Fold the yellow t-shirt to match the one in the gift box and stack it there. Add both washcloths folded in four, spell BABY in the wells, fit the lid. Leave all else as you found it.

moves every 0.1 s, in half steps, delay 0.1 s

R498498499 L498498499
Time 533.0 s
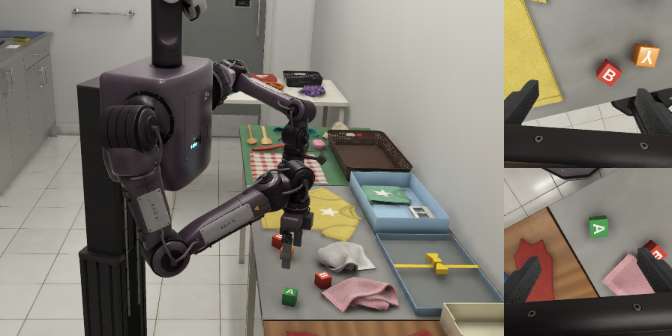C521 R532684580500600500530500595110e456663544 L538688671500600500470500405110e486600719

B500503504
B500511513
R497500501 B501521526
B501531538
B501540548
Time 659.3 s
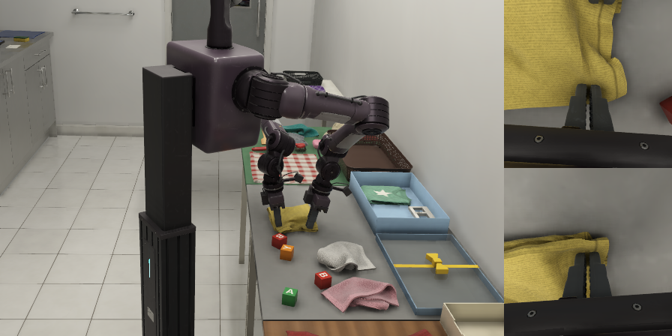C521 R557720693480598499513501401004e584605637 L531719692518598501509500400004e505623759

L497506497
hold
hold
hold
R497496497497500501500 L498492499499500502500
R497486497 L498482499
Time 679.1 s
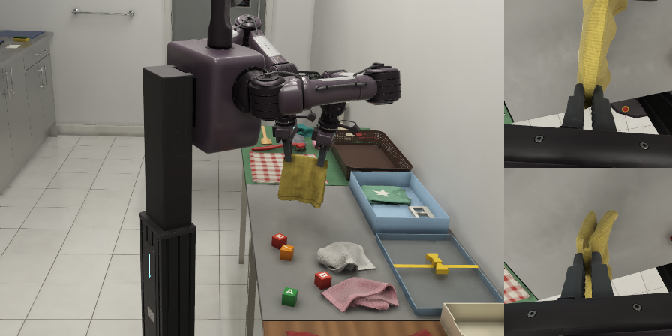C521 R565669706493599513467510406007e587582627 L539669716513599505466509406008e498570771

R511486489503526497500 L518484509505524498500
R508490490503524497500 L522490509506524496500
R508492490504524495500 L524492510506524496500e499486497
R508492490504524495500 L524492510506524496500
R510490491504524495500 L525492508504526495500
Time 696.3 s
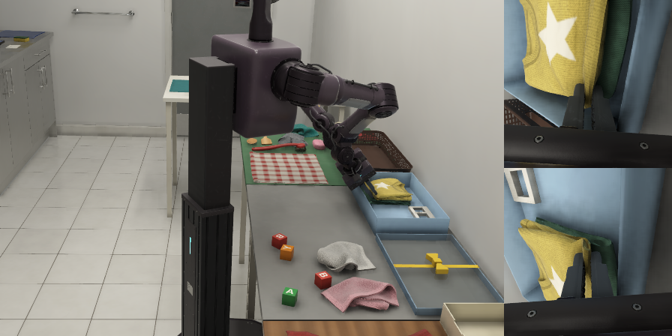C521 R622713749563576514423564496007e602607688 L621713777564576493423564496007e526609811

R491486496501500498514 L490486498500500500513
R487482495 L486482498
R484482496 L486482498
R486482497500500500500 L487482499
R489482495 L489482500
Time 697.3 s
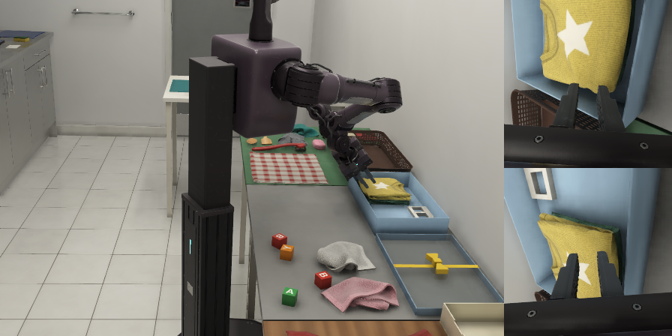C521 R618701748564576514424565496021e604603686 L616701777564576493424564496020e520603816

L498492499
hold
hold
R485490489498502510500 L496492498507508509500
R471482482494504519500 L494484500514514519500
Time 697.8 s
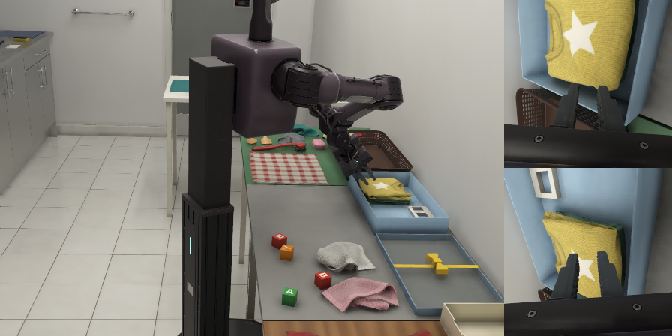C521 R617699747563577514423564496021e604601686 L616699778563577493423563496020e519601817

R468480478495506524500 L493478501517516522500
R466482477495506524500 L490480503517516522500e535464482
R468482478493506523500 L490480503517516522500
R467480480493504523500e506478490 L490480503517518522500
R467480480495504522500e505464493 L490480504516518524500
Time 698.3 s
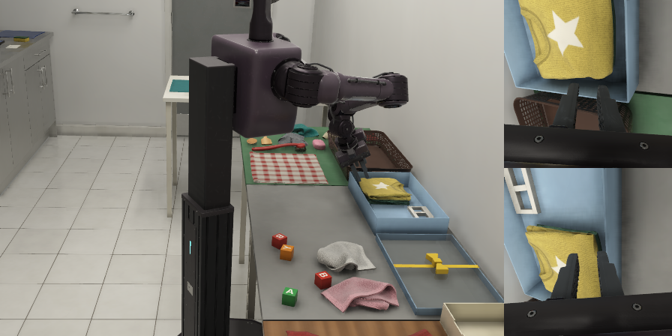C521 R609694742545589506411545497021e607598681 L614694779546589497413546518020e526592813

R467482480495506522500e505466493 L490480504517518522500
R476490484495506517500 L493488497514524514500
R487498488498504510504e501484498 L494498489510530508504e513496488
R491504490500502506500e503488497 L495502487506534507500e514492486
R490502492501502507505 L495502487506536507505
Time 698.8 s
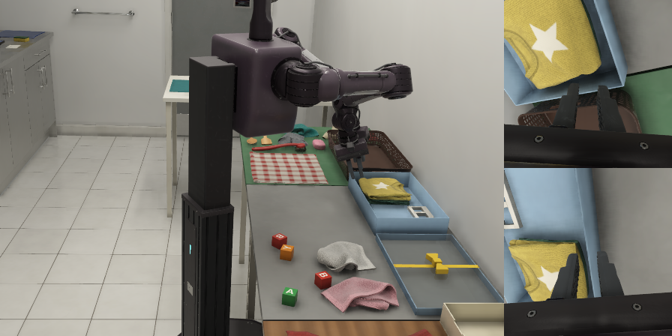C521 R603691738531595502405531499021e608591679 L612692778532595500415529543020e532586809

R491502490501502507500 L495502487507536505500
R492502488500502506500 L495502485507534505500
R491504490499504508500 L493502484505534504500
R491502490501504509504 L493502486505536504504
R491502490501502507500 L494502489507536505500
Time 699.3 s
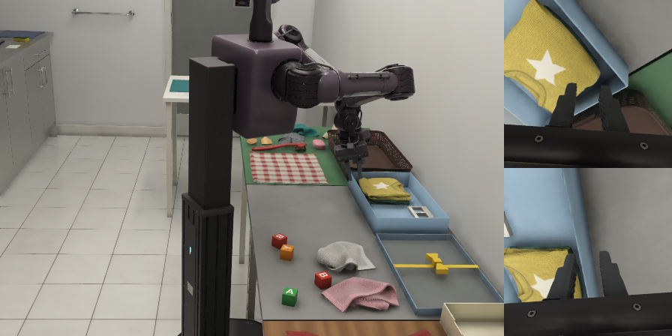C521 R601693736524597501403524502030e609591677 L611692775527596495433522571030e536583806

R491502490500502506500 L495500487506534507500
R493502491500502506500 L492502488506534507500e514502486
R493502491500502506504 L492504488507534505504e513510488
R491502490500504506500 L493502486507534505500
R490502492501504507500 L494500489507536505500
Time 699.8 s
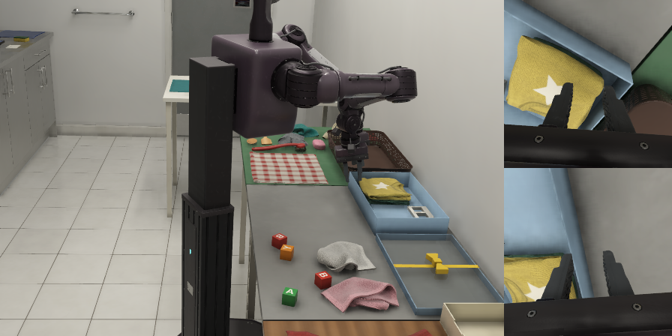C521 R599693734518598500402518504034e611592673 L609694772519598493459515590033e539583803

R491502490501502507500 L494502489505536504500e515504485
R491502490500502506503 L494502489504534506503e514514486
R490502492500502506500 L492502488506534507500e515510485
R490502492500502506500 L494502489507536505500e516508483
R491502490500504506500 L493502491507536505500e516512483
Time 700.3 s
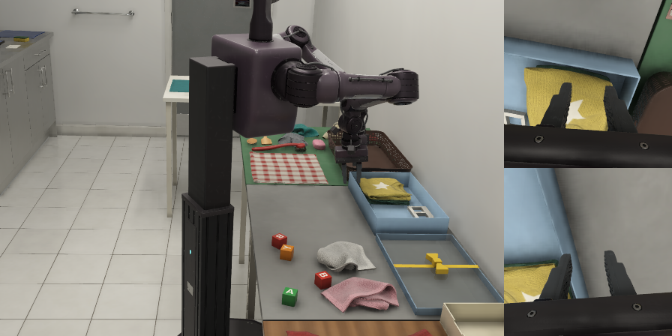C521 R597695732511599500401511507037e612593670 L608695769511599493495507600036e543583798

R491502490501504509504 L492502488507534505504e512512487
R491502490501502509500 L492502488507534505500e517506479
R491502490500502506500 L493502491507534505500e519502475
R492502493500502506500 L495500491507534505500e515504480
R490504492500502506504 L491502490506536507504e513512484
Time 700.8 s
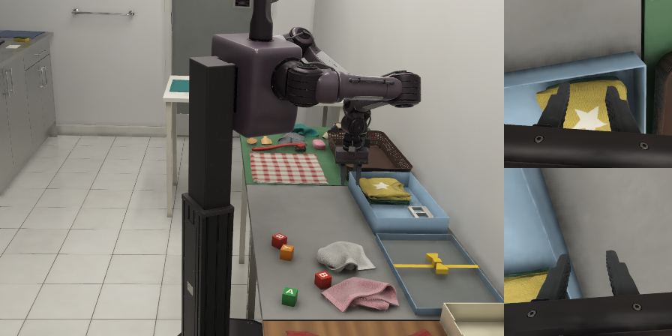C521 R595695729505600500401505509041e612594667 L607695767505600496524502597040e545584795

R492500493501504507500 L494500489504536506500
R490500492501504507500 L495502491505532504500
R492502493 L496502494505520504500
L497498497502506501500
hold
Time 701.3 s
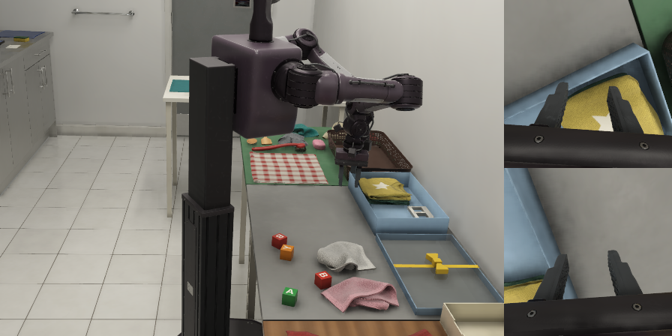C521 R593696728500600501401500511045e613595664 L606696764500600500549500587044e549584790

hold
hold
hold
B500499498
B499497492
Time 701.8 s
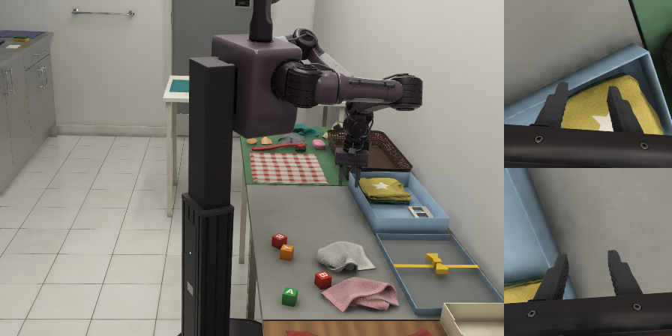C521 R593696728500600500401500511045e613595664 L606696765500600500548500588044e548584790

B499494482
B498492472
B497489464
B496486456
B496483448
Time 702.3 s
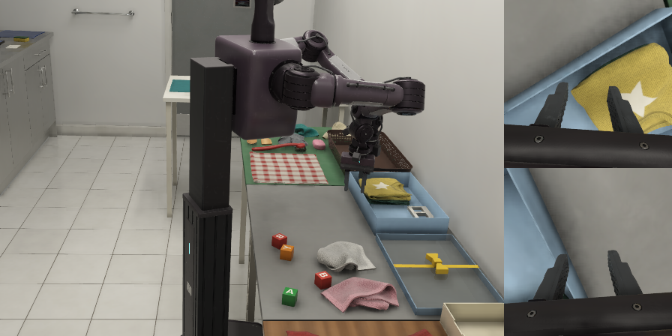C521 R597696714500600500402500521045e611595651 L613696750500600500556500583044e557584783

B495481441
B494479435
B493478430
B493477426
B493476423
